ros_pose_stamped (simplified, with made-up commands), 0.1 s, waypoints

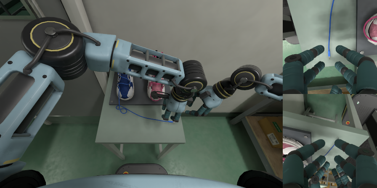R 381 -209 910, -1 47 -88, -97 -21 -10, 17, tips 19 -16 131, 19 17 131, -19 17 131, -19 -17 131. L 358 -114 914, 1 9 -100, 99 -14 0, 20, tips 19 18 131, 19 -18 131, -19 -18 131, -19 18 131. Base. Head 0 55. Camera 141 -3 1371, 56 0 -83, 0 -100 0
right_pose: {position: {x: 0.3812, y: -0.2095, z: 0.9102}, orientation: {x: -0.763, y: 0.600, z: 0.151, w: 0.186}}
right_gripper: {position: 0.0167}
right_thumb: {thumb_x: 0.0187, thumb_y: -0.0163, thumb_z: 0.1307}
right_index: {index_x: 0.0186, index_y: 0.0165, index_z: 0.1309}
right_middle: {middle_x: -0.0186, middle_y: 0.0166, middle_z: 0.1311}
right_ring: {ring_x: -0.0186, ring_y: -0.0167, ring_z: 0.1310}
left_pose: {position: {x: 0.3585, y: -0.1142, z: 0.9141}, orientation: {x: -0.753, y: -0.657, z: -0.033, w: 0.030}}
left_gripper: {position: 0.0203}
left_thumb: {thumb_x: 0.0188, thumb_y: 0.0184, thumb_z: 0.1308}
left_index: {index_x: 0.0186, index_y: -0.0181, index_z: 0.1313}
left_middle: {middle_x: -0.0186, middle_y: -0.0181, middle_z: 0.1308}
left_ring: {ring_x: -0.0186, ring_y: 0.0181, ring_z: 0.1310}
base: {forward: 0.0000, left: 0.0000, turn_left: 0.000}
head: {pan: 0.001, tilt: 0.959}

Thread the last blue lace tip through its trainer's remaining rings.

right_pose: {position: {x: 0.3613, y: -0.2345, z: 0.8952}, orientation: {x: -0.705, y: 0.658, z: 0.185, w: 0.192}}
right_gripper: {position: 0.0169}
right_thumb: {thumb_x: 0.0187, thumb_y: -0.0167, thumb_z: 0.1312}
right_index: {index_x: 0.0186, index_y: 0.0167, index_z: 0.1312}
right_middle: {middle_x: -0.0186, middle_y: 0.0169, middle_z: 0.1314}
right_ring: {ring_x: -0.0186, ring_y: -0.0160, ring_z: 0.1307}
left_pose: {position: {x: 0.3585, y: -0.1242, z: 0.8841}, orientation: {x: -0.752, y: -0.658, z: -0.035, w: 0.030}}
left_gripper: {position: 0.0204}
left_index: {index_x: 0.0186, index_y: -0.0182, index_z: 0.1312}
left_middle: {middle_x: -0.0186, middle_y: -0.0182, middle_z: 0.1308}
left_ring: {ring_x: -0.0186, ring_y: 0.0182, ring_z: 0.1309}
base: {forward: 0.0002, left: -0.0001, turn_left: -0.001}
head: {pan: 0.000, tilt: 0.955}
